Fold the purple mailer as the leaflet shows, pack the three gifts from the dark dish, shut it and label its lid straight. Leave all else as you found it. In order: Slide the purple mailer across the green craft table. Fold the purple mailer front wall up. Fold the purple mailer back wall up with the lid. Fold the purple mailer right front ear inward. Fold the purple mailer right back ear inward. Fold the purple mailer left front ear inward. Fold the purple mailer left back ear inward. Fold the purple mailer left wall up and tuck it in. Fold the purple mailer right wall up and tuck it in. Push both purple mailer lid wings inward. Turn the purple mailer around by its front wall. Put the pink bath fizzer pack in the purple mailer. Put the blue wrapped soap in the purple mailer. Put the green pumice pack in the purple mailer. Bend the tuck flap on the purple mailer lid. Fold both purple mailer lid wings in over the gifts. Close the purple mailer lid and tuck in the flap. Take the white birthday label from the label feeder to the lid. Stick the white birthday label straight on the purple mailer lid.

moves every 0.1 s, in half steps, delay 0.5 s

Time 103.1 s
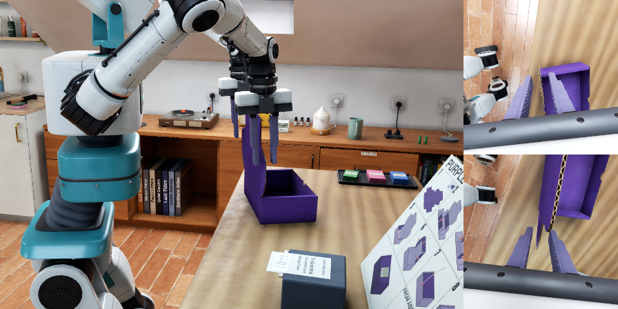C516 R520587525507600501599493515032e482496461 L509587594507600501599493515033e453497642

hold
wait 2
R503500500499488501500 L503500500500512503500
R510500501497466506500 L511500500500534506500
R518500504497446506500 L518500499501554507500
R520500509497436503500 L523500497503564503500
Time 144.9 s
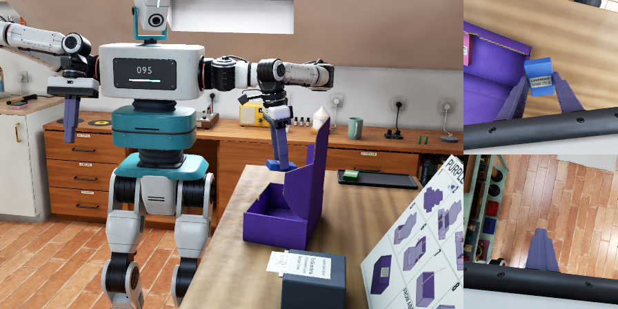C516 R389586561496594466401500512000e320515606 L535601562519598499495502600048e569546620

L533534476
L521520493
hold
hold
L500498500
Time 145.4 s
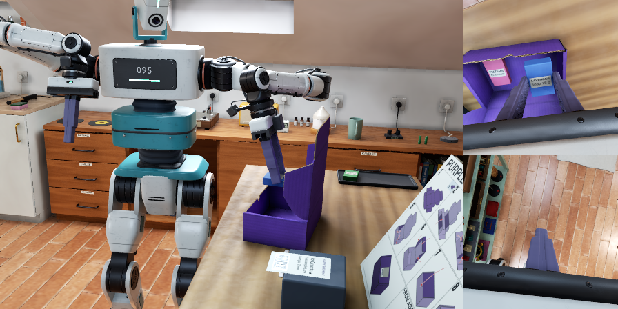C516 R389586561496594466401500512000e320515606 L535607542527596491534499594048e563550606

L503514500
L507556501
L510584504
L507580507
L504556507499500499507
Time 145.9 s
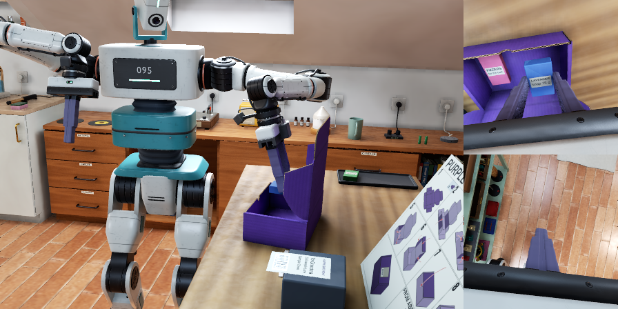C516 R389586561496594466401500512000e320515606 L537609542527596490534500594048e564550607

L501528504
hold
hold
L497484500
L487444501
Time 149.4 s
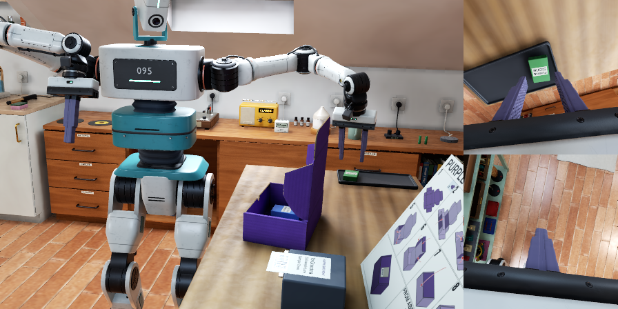C516 R389586561496594466401500512000e320516606 L600611620510596527407500536055e564535670

L507554516500500500497e500510503
L501528507499500499497
L501510501
hold
hold
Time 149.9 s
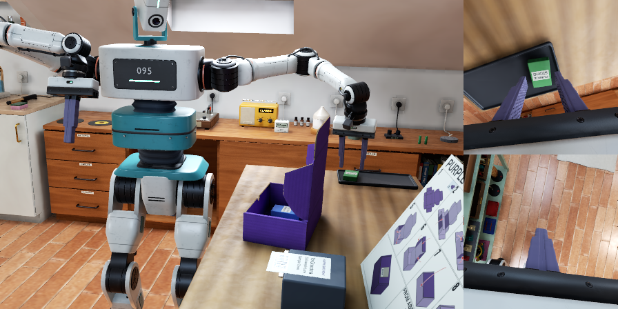C516 R389586561496594466401500512000e320516606 L602622624510596528406499535059e564538670

L500498500500500500497
L500498500500500500497
hold
hold
L500500500500500500497
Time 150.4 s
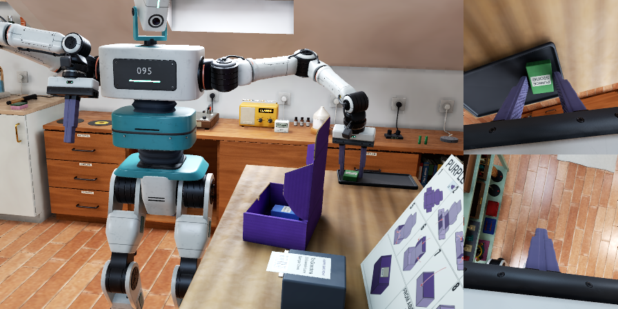C516 R389586561496594466401500512000e320516606 L602626624510596527406500535056e564538670

L500500500500500500497
hold
hold
hold
L500500500500500500497
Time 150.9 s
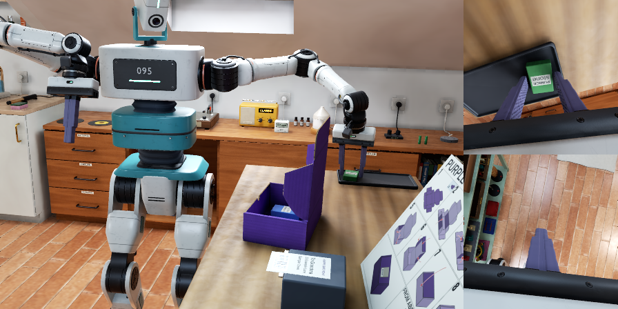C516 R389586561496594466401500512000e320516606 L602626624510596527406500535053e564538671

hold
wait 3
L500500500500500500497
hold
L500500500500500500497
hold
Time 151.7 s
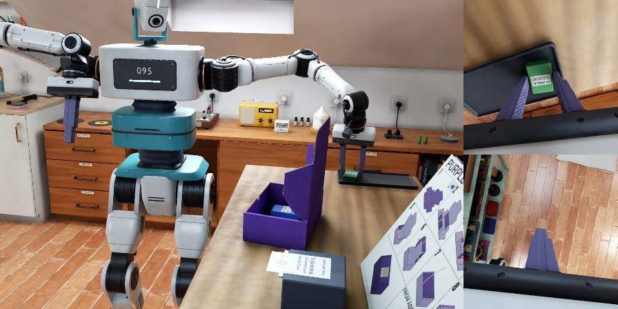C516 R389586561496594466401500512000e320516606 L602626624510596527406500535047e564538671

hold
L497494500
L493458496
L482424487499504501500
L455430471493516504500
L428454453489528508500e491504520
L416470443486534511500
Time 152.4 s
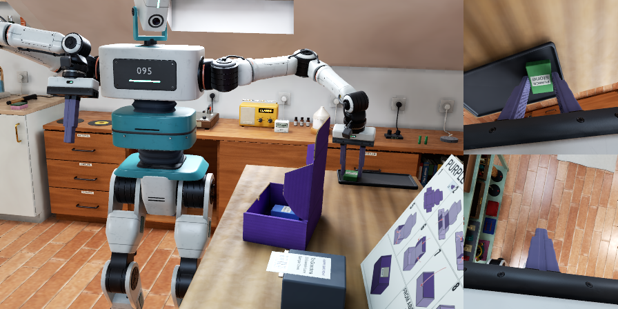C516 R389586561496594466401500512000e320516606 L602625624510596527406500535044e564538671

L411480438486534511500
L410484440484532510500
L410482440484532510500e504514493
L410482440491532508500e514516477
L413486440497532506500e523510452
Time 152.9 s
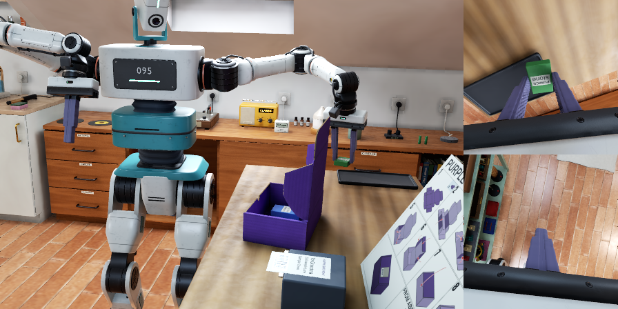C516 R389586561496594466401500512000e320515606 L588611615510598518414499551044e562537675

L413486440500532503500e527510439
L414486441500532503500
L416486440499532501500
L418488437499532501500
L430490426499536499500
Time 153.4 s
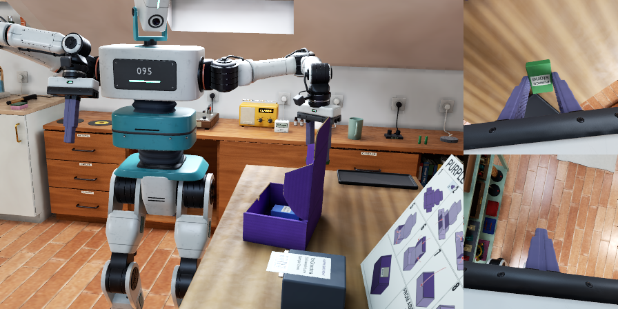C516 R389586561496594466401500512000e320516606 L561606597507600506436500577044e564539670

L446492413500540494500
L457496405501542490500
L464498401500544489500
L465498399499544487500
L467496398499544487500
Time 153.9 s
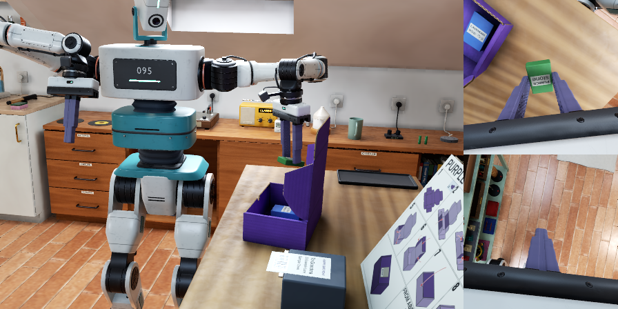C516 R389586561496594466401500512000e320516606 L542602581508600503461501592044e571542645

L467496398500544486500e461512398
L468498399497544486500
L482508402499540487500
L499524414499534490500
L519534439499522493500
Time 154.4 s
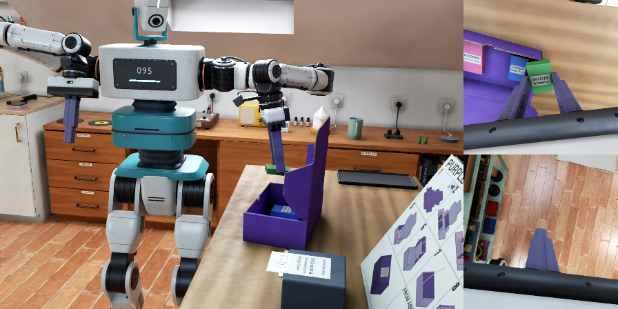C516 R389586561496594466401500512000e320516606 L532601554519598498501501600044e566549612

L533538468
L527526487
hold
L501500501
hold
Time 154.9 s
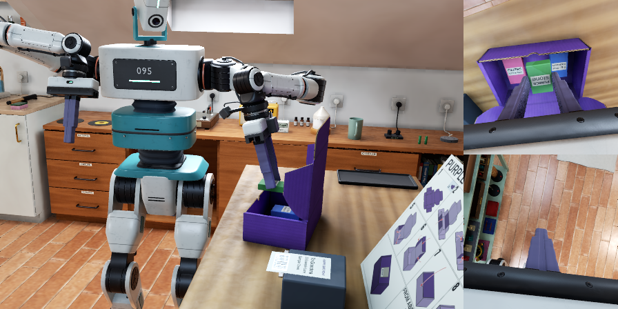C516 R389586561496594466401500512000e320516606 L530607530528596491534499594044e557551595

hold
hold
hold
L500500503
hold
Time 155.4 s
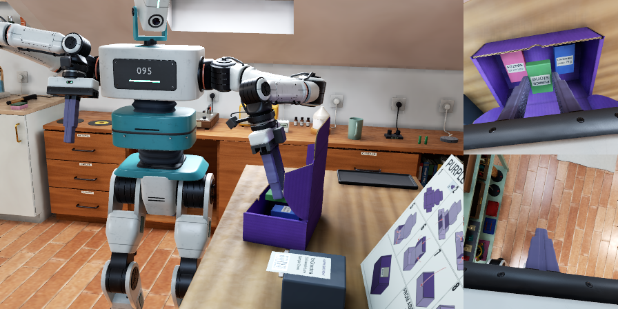C516 R389586561496594466401500512000e320516606 L532609529528596490534499594044e557552596

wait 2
L504542499
L509582497
L509588497
L501566499499500501507
L500536500
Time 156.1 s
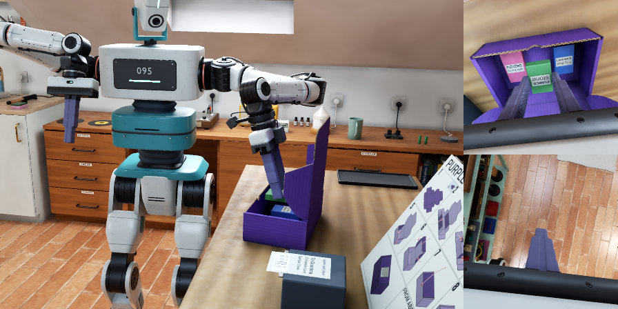C516 R389586561496594466401500512000e320516606 L532609529528596490534500594044e558552596

hold
L500500500
L499492501
L491458503
L482420507
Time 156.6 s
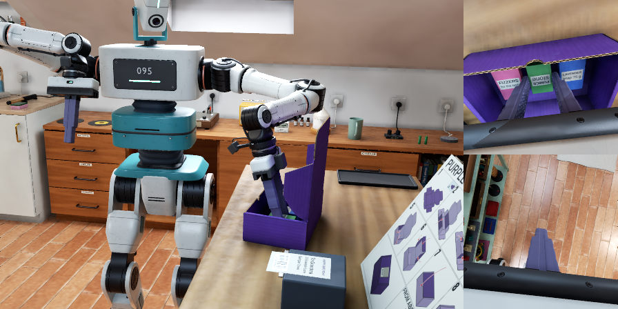C516 R389586561496594466401500512000e320516606 L533627529527596490534500594051e558557597

L473404510
L469404511
L459414515
L449424519500500500497e485468476
Re500500500 L442432524500500503500e485452479
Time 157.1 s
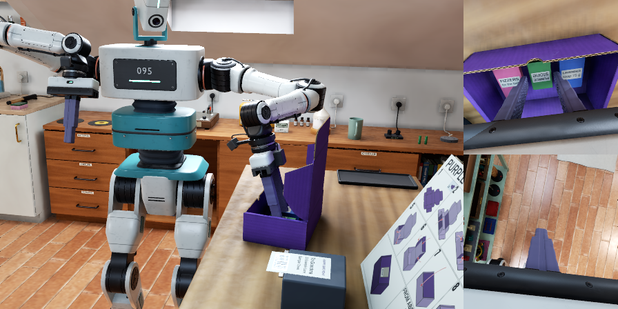C516 R389586561496594466401500512000e320516606 L531618530527596490534500594051e558555597

L438436528499498507500e489442489
L433440532496492518497e499450501
L432444536493488527500e507466513
L429448539491488531497
L429450539491488531500
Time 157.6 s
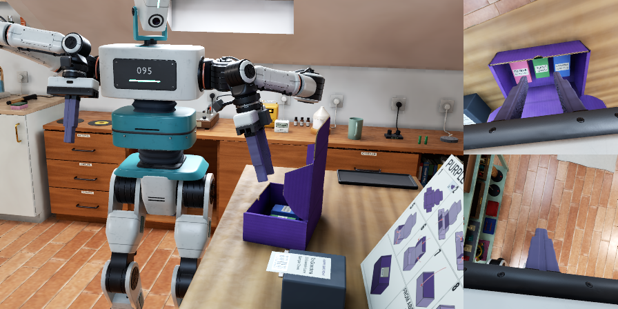C516 R389586561496594466401500512000e320516606 L517593535526596489534502594048e555546592

L429450536491488531497
L433452535493488530500
L443458531494490525497
L456468524494492520500
L476482513497496511497
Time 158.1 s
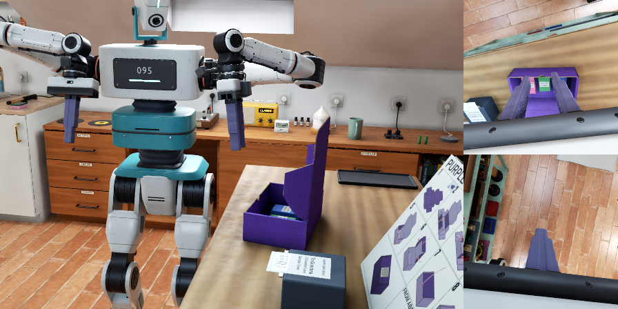C516 R389586561496594466401500512000e320516606 L498578545504598483522516596039e556537594

L493494504
L500500500501500501497
L500502500
L500500500500500500497
L500500500
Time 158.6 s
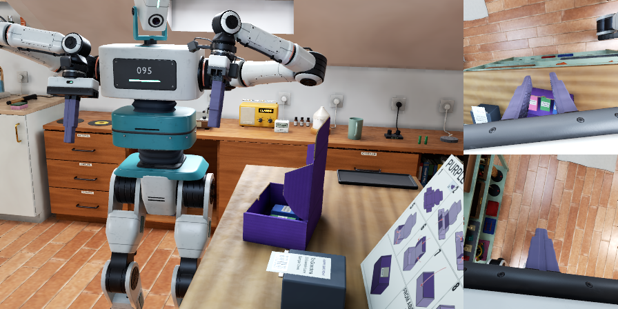C516 R389586561496594466401500512000e320516606 L487570551488597477511524596033e557536596

L500500500500500500497
hold
L500500500500500500497
hold
L500500500500500500497
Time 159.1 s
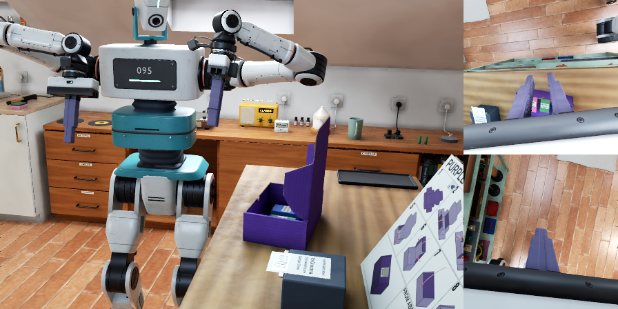C516 R389586561496594466401500512000e320516606 L487570551488597477511524596024e557536596

hold
L500500500500500500497
hold
L500500500500500500497
hold
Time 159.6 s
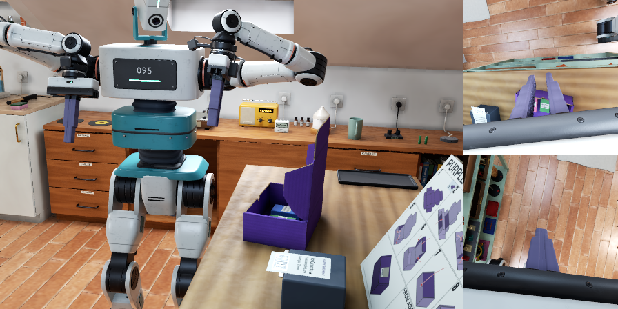C516 R389586561496594466401500512000e320516606 L487570551488597477511524596018e557536596

L500500500500500500497
hold
L500500500500500500497
hold
B501500500
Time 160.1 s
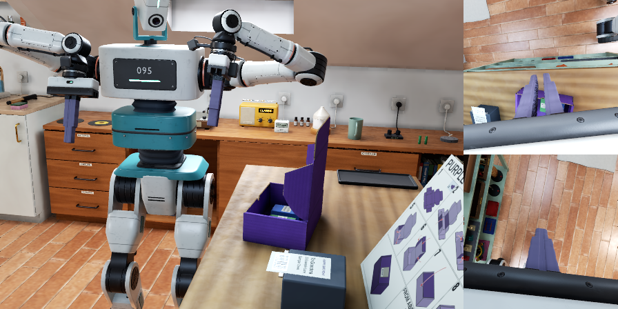C516 R389586561496594466401500512000e320516606 L487570551488597477511524597012e557536596

B504500499
B511500497
B520500494
B528500491
B536500489
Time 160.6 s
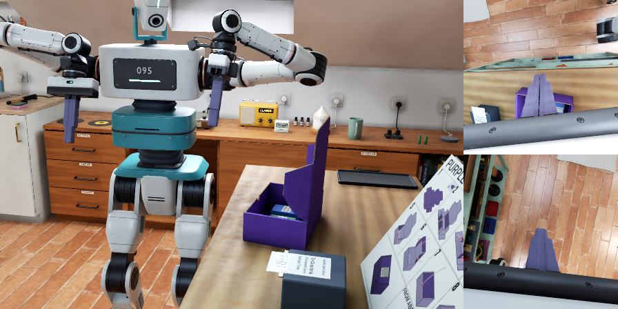C516 R389586561496594466401500512000e320516606 L487570551488597477511524596000e557536596

B543499487
B550499484
B556499483
B560499482
B564499480
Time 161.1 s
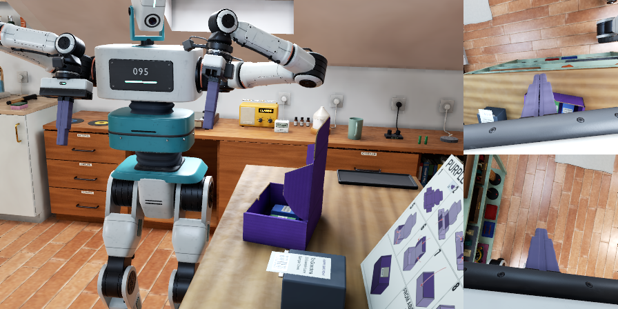C516 R385586550495594466401500514000e317516597 L483570538487597477513524596000e554536581

L499500499 B567499479
B569499479
B570498478
B569498478
B568499479
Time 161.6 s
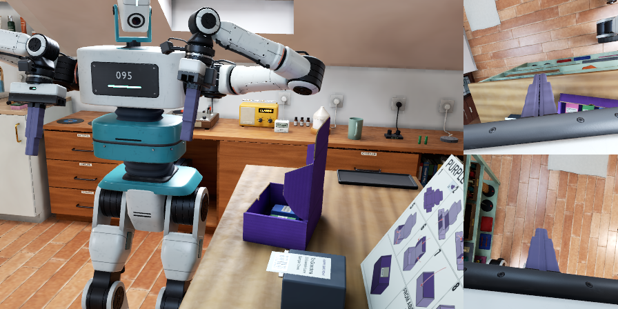C516 R372586520493594467402500522000e309516574 L468570500486597479520524595000e544536543

B566499480
B563499481
B558499482
B553499483
B547499485
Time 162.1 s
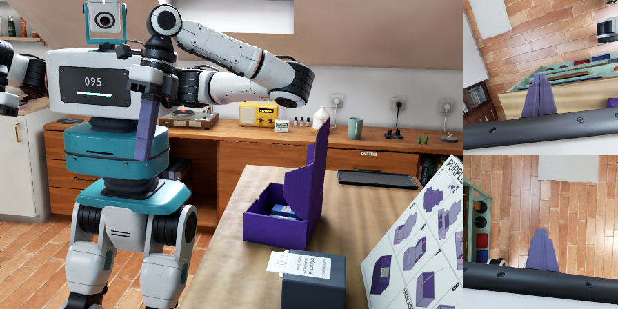C516 R356586491490594467404500529000e296516548 L451570464484597480527524593000e528536496

B541499487
B533500490
B525500492
B517500495
B509500498
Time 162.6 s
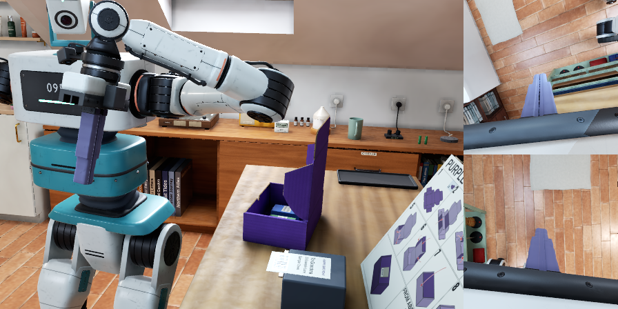C516 R339586464488594468407500536000e285516526 L432570431483597481534524591000e512536460

B502500501
B499500506
B499500513
B500500519
B501500525
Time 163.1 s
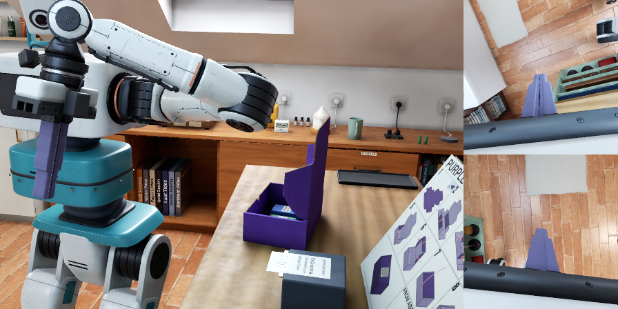C516 R334586456487594469407500538000e280516518 L426570420482597482536524590000e505536446

R501500499 L501500501 B501500532
B501500538
L503500500 B500500543
B500500548
B500500554
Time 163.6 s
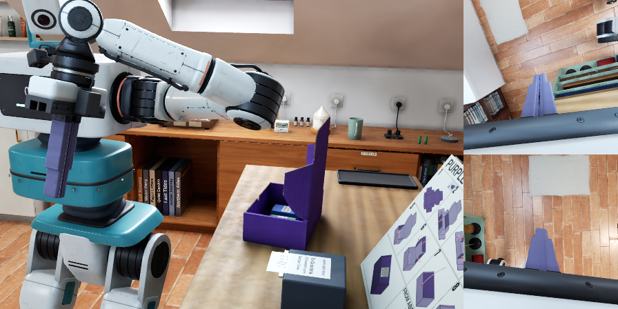C516 R339586453489594468405500532000e281516511 L433570422483597480531524592000e511536452

B500500559
B500500563
B501500566
B501500570
R501500499 B500500574
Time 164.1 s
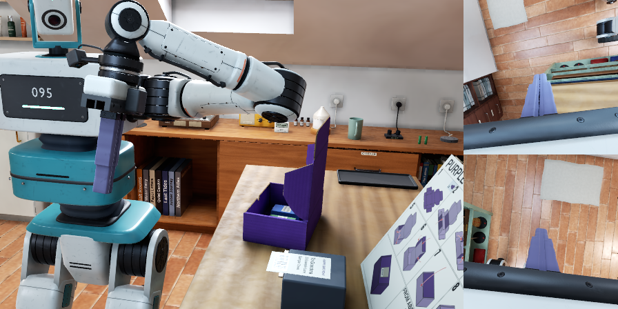C516 R355586442495594466401500516000e288515490 L453570429487597478515524596000e524536471

L501500501 B500500577
B500500580
B500500582
B500500583
B501500584
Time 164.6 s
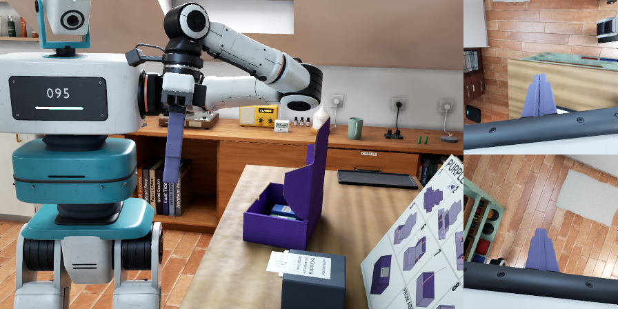C516 R384586432505594466401500487000e304515462 L482570447494597475487524596000e537536504

B501500584
B500500584
B500500584
B500500584
B500500582
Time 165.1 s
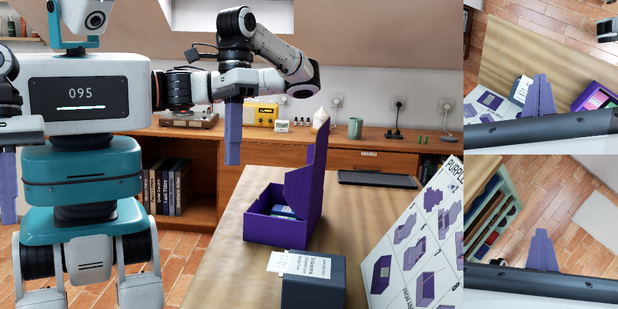C516 R415586430514594469409500460000e333515434 L504570472501597474460524588000e541536547

B500500580
B501500578
B501500575
B500500571
B500500568
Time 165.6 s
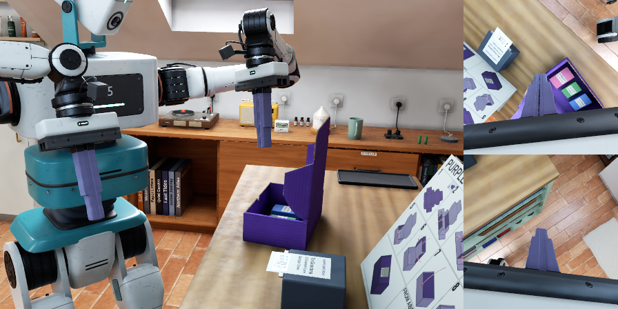C516 R448586439523594475426500433000e369515417 L520570507509597476434524571000e532536589

B500500564
B500500560
B500500555
B501500550
R499500499 B501500544
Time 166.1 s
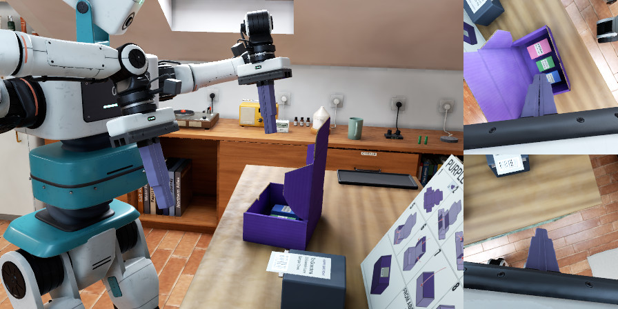C516 R476586457529594483450500414000e404515412 L524570543516597480416524548000e513536623

B500500539
L500500497 B500500533
B500500527
B500500521
B500500515
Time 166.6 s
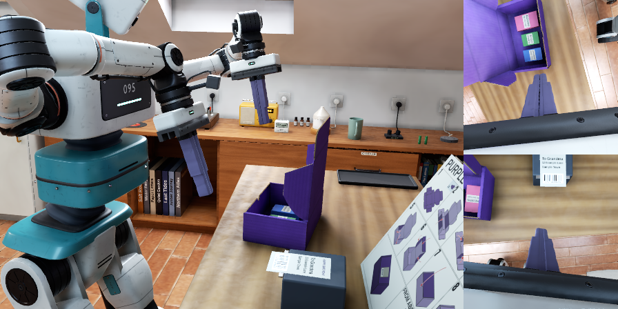C516 R490586471532594488466500406000e430515414 L521570564519597483409524532000e493536643

R499500499 B500500508
R499500499
hold
hold
hold
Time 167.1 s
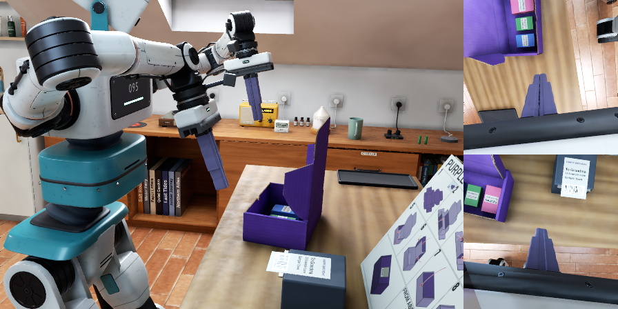C516 R496586479533594492475500403000e442515417 L518570576521597485406524523000e483536650

R531516529503506480500 L544496490493506507500
R562532557507512462500 L585490481486510514500
R574540570507514456500 L603492480481512518500
R573538571509514455500 L603490477481512515500
R567540566509512460500 L601488477483512514500
